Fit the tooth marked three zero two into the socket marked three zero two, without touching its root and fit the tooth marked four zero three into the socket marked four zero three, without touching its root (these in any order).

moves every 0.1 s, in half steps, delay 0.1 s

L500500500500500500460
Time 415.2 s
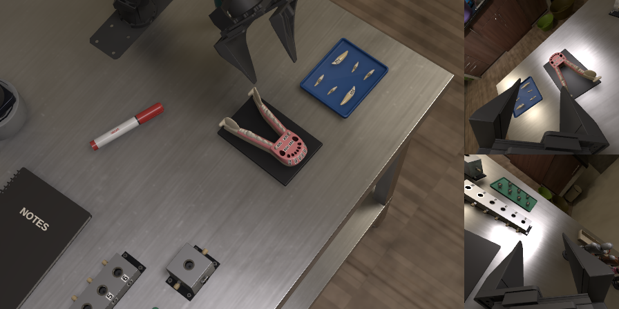C567 R388763288572555457487450414075 L498762395550558436418556487075

L508496498504508491460
L522488496508520479460
L527494498519536472474
L524502505531552472500
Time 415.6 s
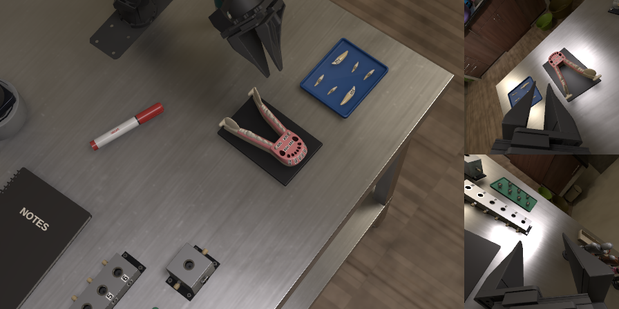C567 R388763288572555457487450414075 L499764396548560436419557492015

L524498510540566465500
L514500513547578461500
L504508513548586459500
L500512515548592457500
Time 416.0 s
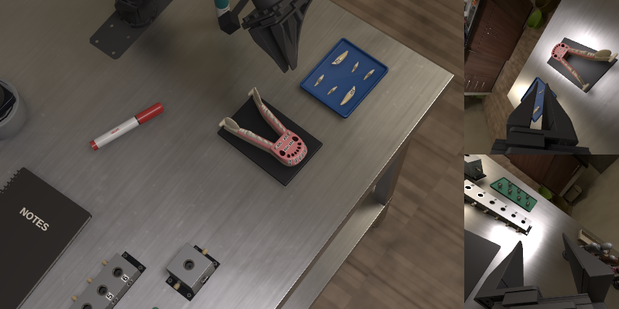C567 R388763288572555457487450414075 L505763397543563436428567518015

L495514512545598455500
L492512507542604452500
L491510505538606451500
L489510505533608451500
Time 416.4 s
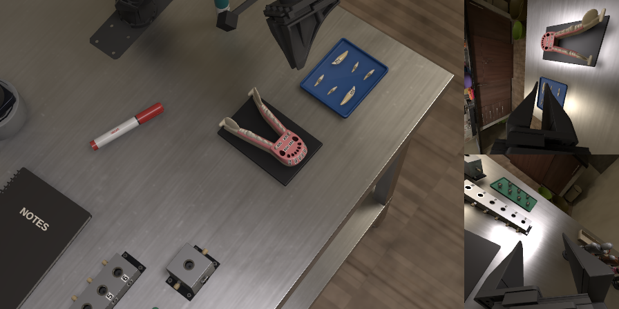C567 R388763288572555457487450414075 L508764398530571436462570560015

L492512507530608452500
L493512506526608453500
L496512507521608452500
L498510507515610452500
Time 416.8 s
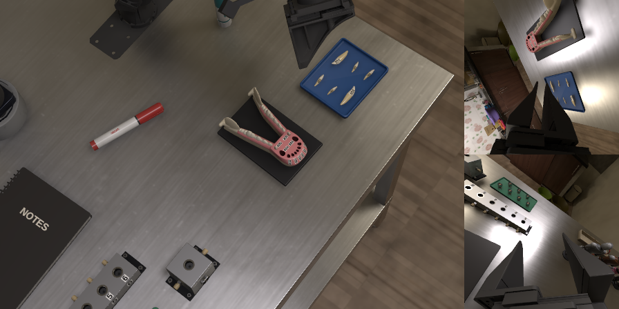C567 R388763288572555457487450414075 L510765399518575436507564577015

L500510506511612451500
L500512506507612452500
L502512506502612451500
L502514506498612451500
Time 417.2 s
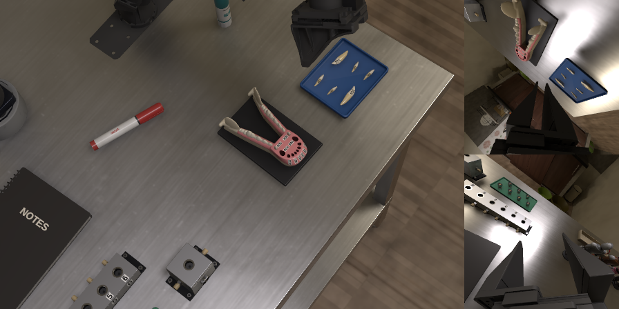C567 R388763288572555457487450414075 L512766400507577436548553569015

L503514503492612450500
L505514503487612450500
L509516504483610449500
L514516506479606450500
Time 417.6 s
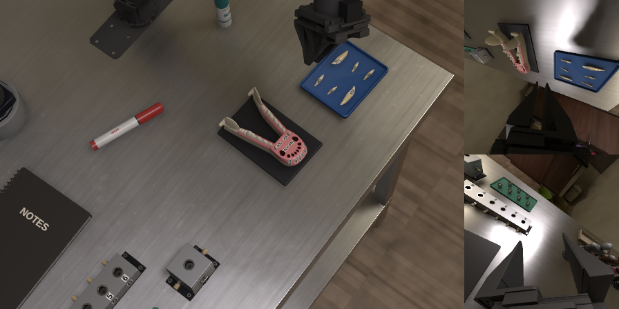C567 R388763288572555457487450414075 L514769402493577437587536534015

L517518508474606447500
L522522504470604446500
L514532504467596451500
L505548509468584462500
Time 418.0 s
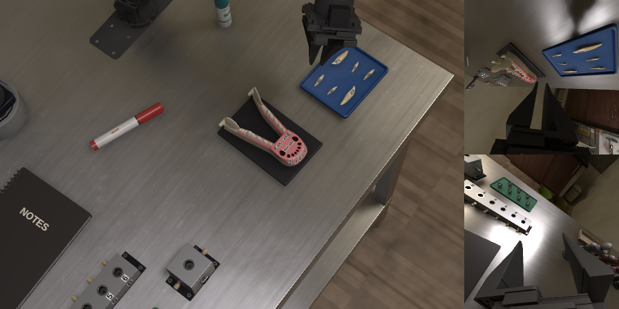C567 R388763288572555457487450414075 L516772403481575436598517490015

L503560510471566471500
L508566506477548480500
L505564503483530486500
L498556501
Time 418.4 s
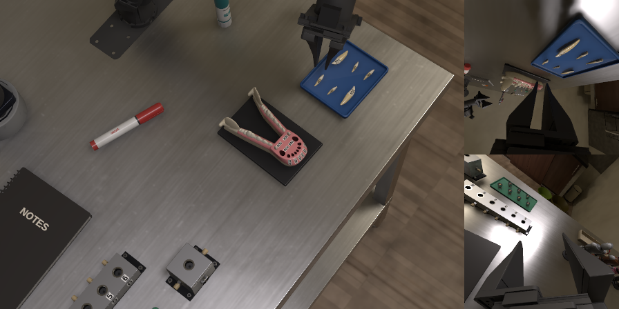C567 R388763288572555457487450414075 L517779405473572436593503464015

L497540497491510496500
hold
L503518495494502500500
hold
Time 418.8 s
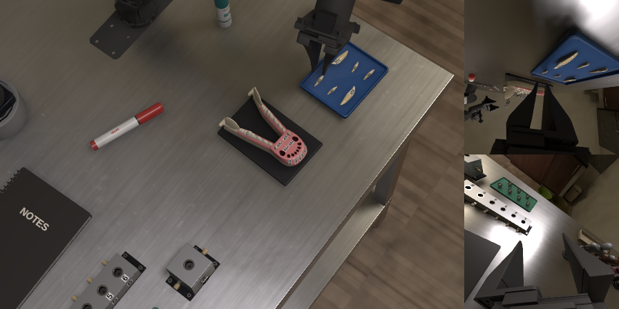C567 R388763288572555457487450414075 L517782405472571436592500460015

hold
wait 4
L501524498493500504500
L503532497490500503500
L504540499
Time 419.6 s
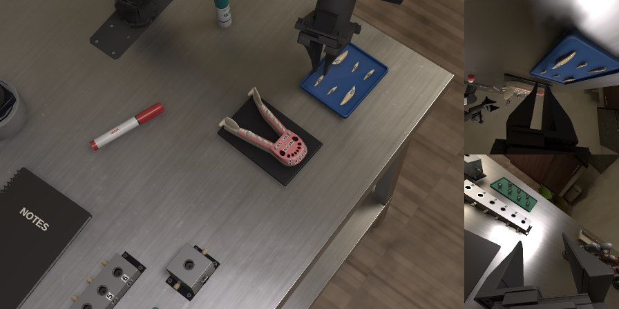C567 R388763288572555457487450414075 L517783405472571435592499460015

L502542499491498505500
L500538500
L499532498
L499526498493498504500
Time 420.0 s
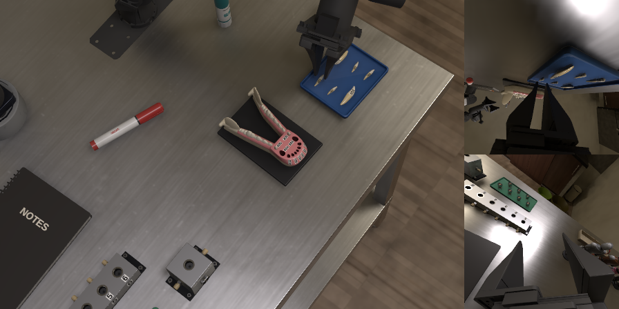C567 R388763288572555457487450414075 L518786405472570434592499460015

hold
hold
hold
L495514497
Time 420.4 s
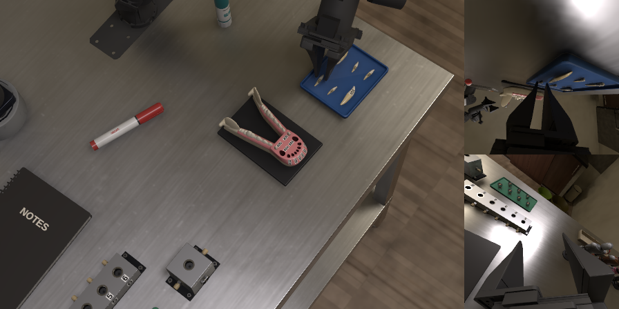C567 R388763288572555457487450414075 L518787405472569434592499460015

L495514497495500504500
hold
hold
L489514497496500507500
L482514497497498511500
hold
hold
L485508498502502506500
L489502499504504501500
L491500498506506500500
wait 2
L496498499502502499500
L501496496499502498500
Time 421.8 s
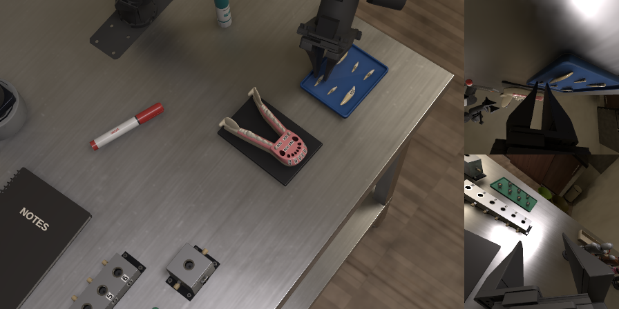C567 R388763288572555457487450414075 L517787405471570435591499459015

L500496494498500499500
hold
hold
L502500501501500498500
L502502506503502497500
L502502508
hold
hold
L504500507501500498500
L506498507499498498500
hold
hold
L505498503
L502498501499500498500
L502498499
hold
hold
L502498499499500498495
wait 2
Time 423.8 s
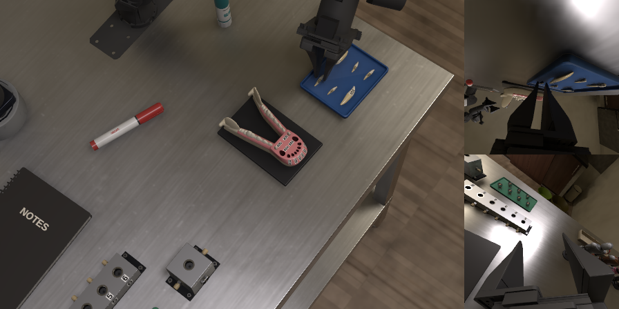C567 R388763288572555457487450414075 L518787405472570434591499460009

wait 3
L502498501499500498503
L502498501499500498503
L502498501499500498503
L502498501499500498495
hold
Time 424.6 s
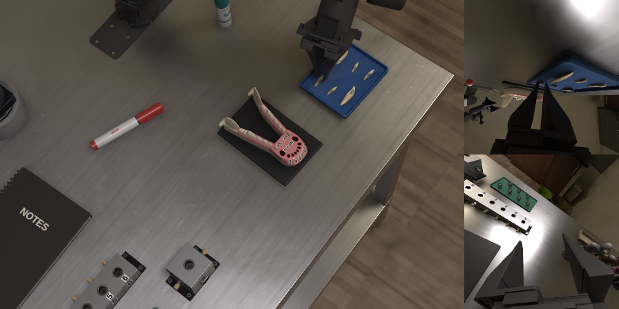C567 R388763288572555457487450414075 L518787405472570434592499460008

L502498499499500498497
hold
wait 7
L495468491498498501500
L487442483501498502500
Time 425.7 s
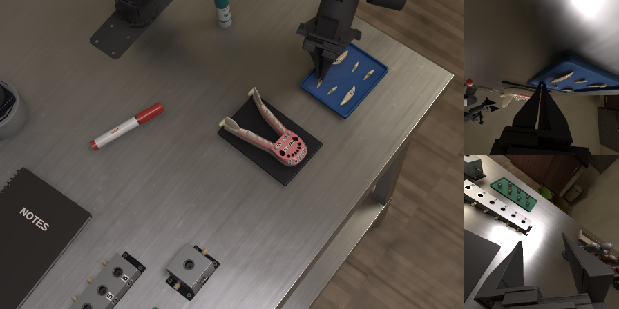C567 R388763288572555457487450414075 L518787405472570434591499460004

L480426483516506497500
L480412481534516488500
L485406469550534473500
L487414462562548461500
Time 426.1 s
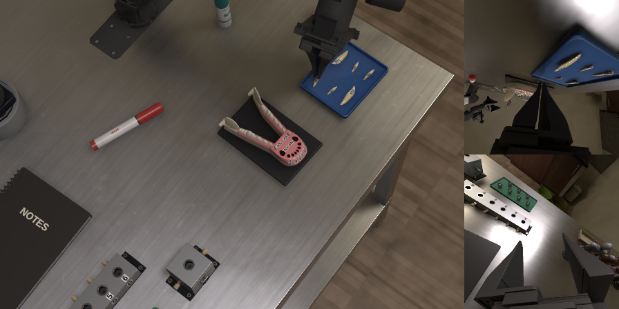C567 R388763288572555457487450414075 L516782402469573439590501456004

L488428460568554453500
L491442461570556448509
L501448462567554438500
L513448459563552429500
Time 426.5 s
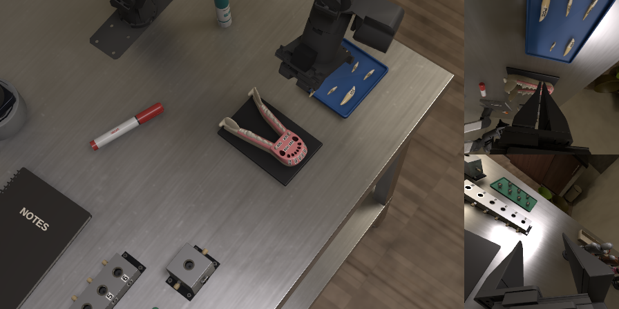C567 R388763288572555457487450414075 L513773391474593473572500430005

L513452461559550424500
L512456461556550421500
L512454455548552415500
L510454449542554410500
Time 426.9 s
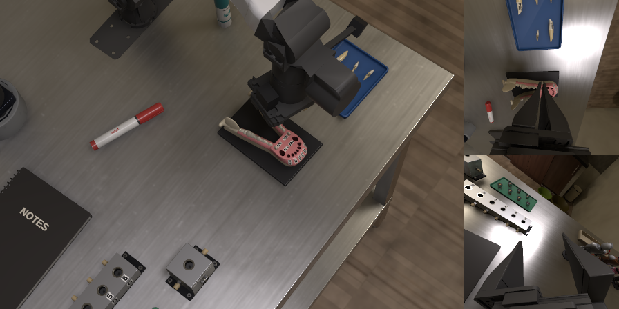C567 R388763288572555457487450414075 L511771383495600499553502415005

L505458444535554406500
L503460439528552404500
L493468440520550406500
L483480442516546414500
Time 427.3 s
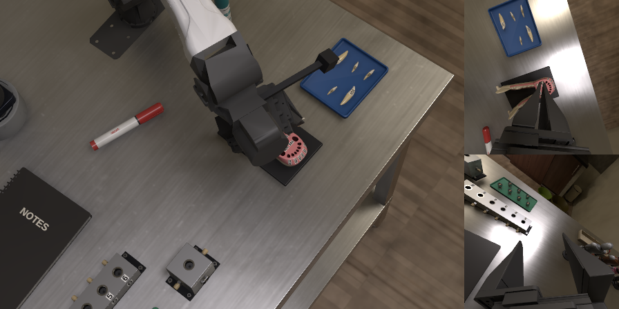C567 R388763288572555457487450414075 L506770374535593514525505403005

L481506451515540431500
L484526459514530448500
L495528470510520464500
L504526478508510477500
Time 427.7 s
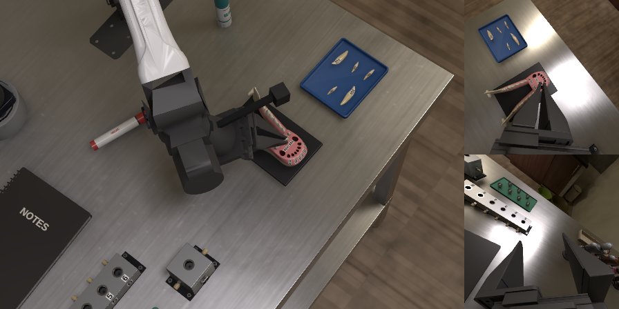C567 R388763288572555457487450414075 L501773369558580513510509401005

hold
hold
L506512500506502492500
hold
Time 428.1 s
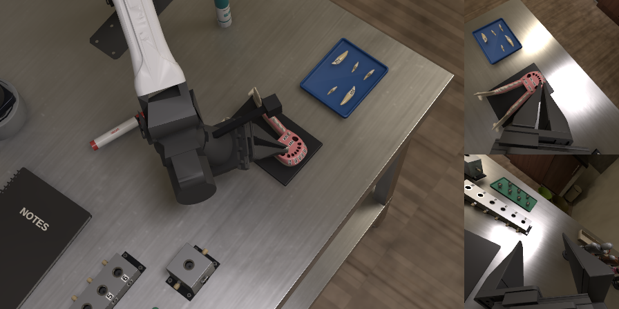C567 R388763288572555457487450414075 L502775367562578512509509401005

hold
hold
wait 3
L503520510507494504500
L504528513507486510500
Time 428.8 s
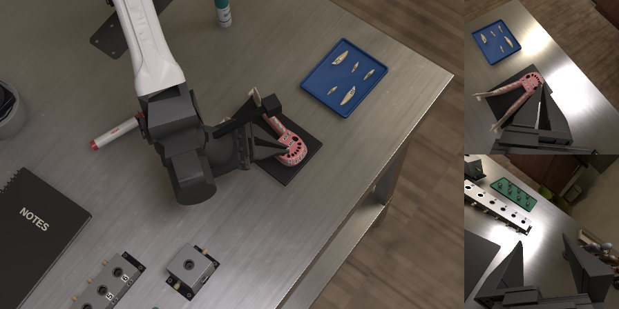C567 R388763288572555457487450414075 L502774367562577512509508401005

L504536513510482512500
L503536510508482512500
L504528505
hold
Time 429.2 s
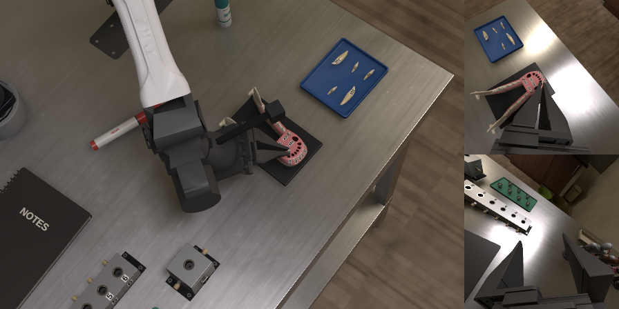C567 R388763288572555457487450414075 L503778368560578518514512402005

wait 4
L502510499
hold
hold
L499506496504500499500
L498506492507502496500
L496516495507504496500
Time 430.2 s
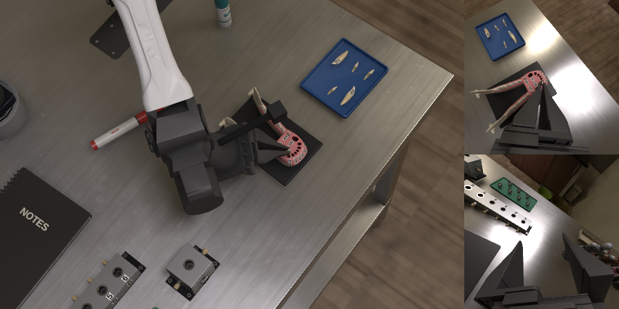C567 R388763288572555457487450414075 L502779368558579520515513402005

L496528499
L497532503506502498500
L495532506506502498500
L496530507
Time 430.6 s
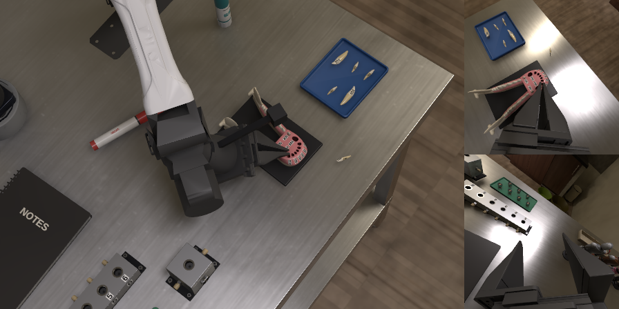C567 R388763288572555457487450414075 L502780368558579520514514402003

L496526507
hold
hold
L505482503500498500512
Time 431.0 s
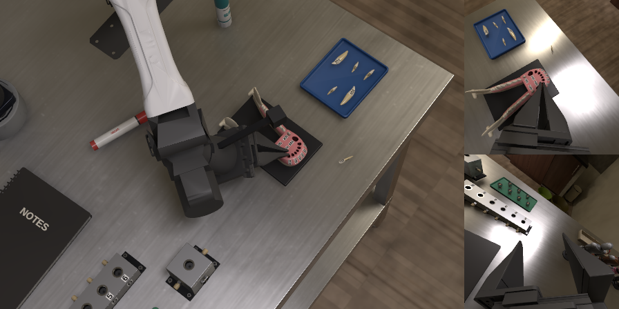C567 R388763288572555457487450414075 L502782368559579520514515402003

L510462507
L515442508499496496500
L519426507496492493500
L524428510481472487500
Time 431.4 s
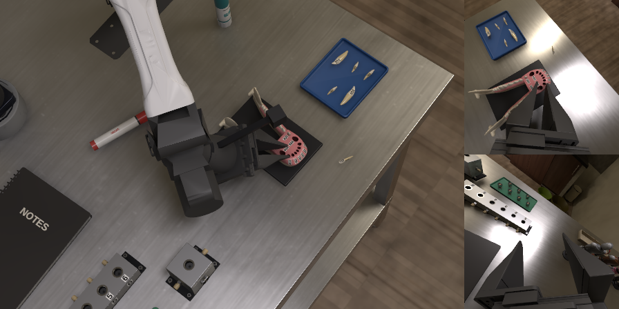C567 R388763288572555457487450414075 L502780369558578522515516403015

L529440512465448479500
L531452514450428473500
L529464514443416469500
L528478511440410467500
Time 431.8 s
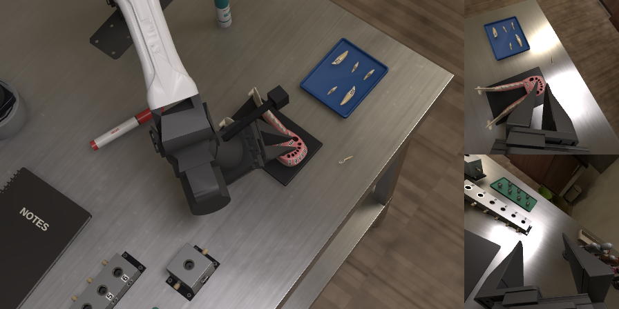C567 R388763288572555457487450414075 L506772369559578521537497407015

L524492512441408469500
L522500512441406469500
L520500513438406468500
L520500511438406466500
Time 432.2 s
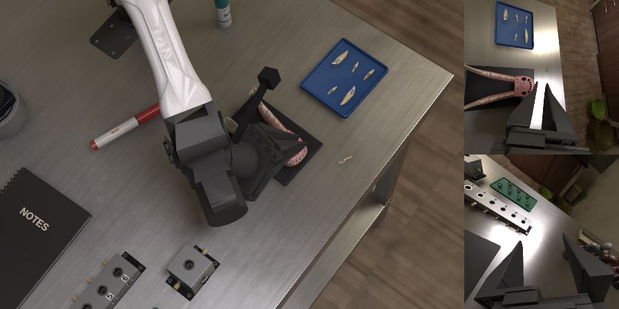C567 R388763288572555457487450414075 L509771369560577523566469432015

L517502509438408466500
L517506509438408466500
L519510509438408466500
L521510508438408466500
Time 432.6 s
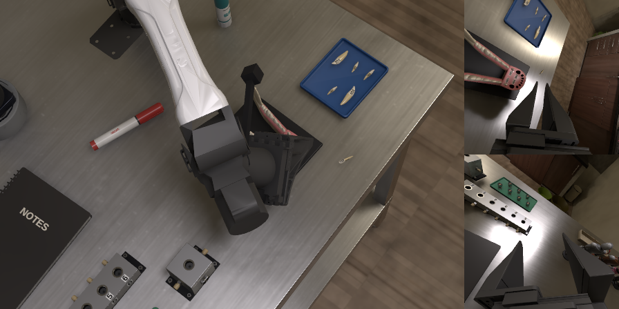C567 R388763288572555457487450414075 L511771369560576524579445473015

L524512505437408464500
L524512503437408464500
L523514501435408465500
L523514500435408465500
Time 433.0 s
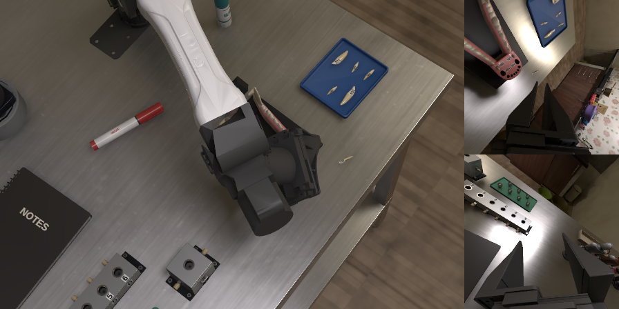C567 R388763288572555457487450414075 L514771369561575526572434521015

L525512499435408463500
L529494493426408459500
L534478488419410457500
L533482492421410457500
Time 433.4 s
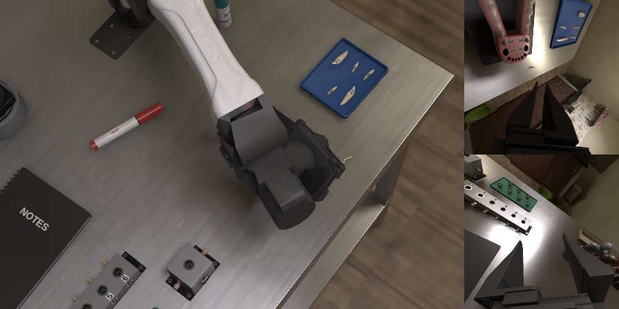C567 R388763288572555457487450414075 L517772369562574527546438563015

L531488493422410456500
L533490492420410455500
L534490494420410455500
L534490496420410455500
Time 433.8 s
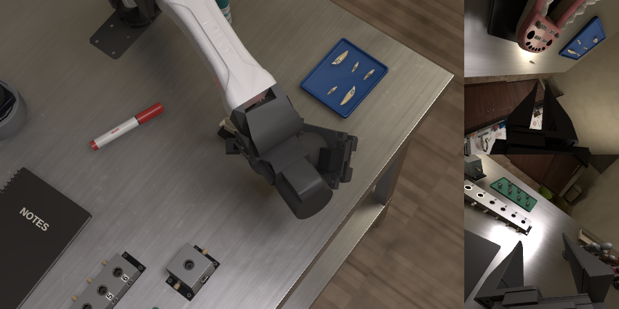C567 R388763288572555457487450414075 L520774368562573529509457590015

L538492495420410455500
L540498494424416456500
L537508499434426459500
L531538506456442469500
